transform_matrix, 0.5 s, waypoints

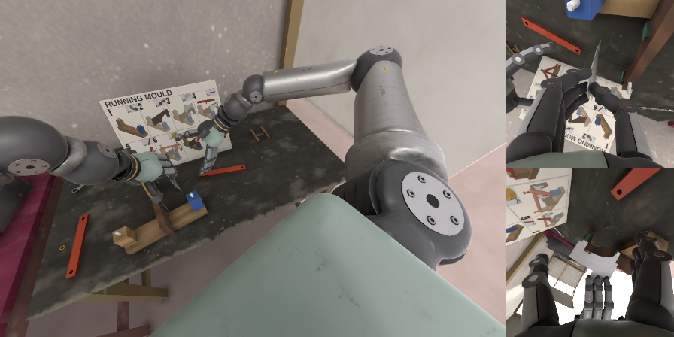R 568 -143 146, 29 68 -67, -85 -13 -50, 126, tips 0 -76 145, 23 74 147, 0 74 147, -23 74 147. L 527 -37 168, 39 -37 -84, 21 93 -31, 0, tips 0 7 144, 23 -6 146, 0 -6 146, -23 -6 146. Base. Camera 113 -49 588, 48 -39 -79, -63 -78 0
right matrix: 0.429 -0.854 0.294 0.568 -0.721 -0.127 0.681 -0.143 -0.544 -0.505 -0.670 0.146; gripper: 0.126; thumb: 0.000 -0.076 0.145; index: 0.023 0.074 0.147; middle: 0.000 0.074 0.147; ring: -0.023 0.074 0.147
left matrix: -0.896 0.206 0.392 0.527 0.050 0.927 -0.372 -0.037 -0.441 -0.314 -0.841 0.168; gripper: 0.000; thumb: 0.000 0.007 0.144; index: 0.023 -0.006 0.146; middle: 0.000 -0.006 0.146; ring: -0.023 -0.006 0.146
base: 0.000 0.000 0.000

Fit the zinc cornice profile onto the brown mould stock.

right matrix: 0.671 -0.620 0.407 0.585 -0.721 -0.414 0.556 -0.110 -0.176 -0.667 -0.724 0.146; index: 0.023 0.073 0.147; middle: 0.000 0.073 0.147
left matrix: -0.878 0.191 0.439 0.521 0.094 0.968 -0.232 0.010 -0.470 -0.162 -0.868 0.171; thumb: 0.000 -0.020 0.127; index: 0.023 0.008 0.139; middle: 0.000 0.011 0.138; ring: -0.023 0.009 0.138
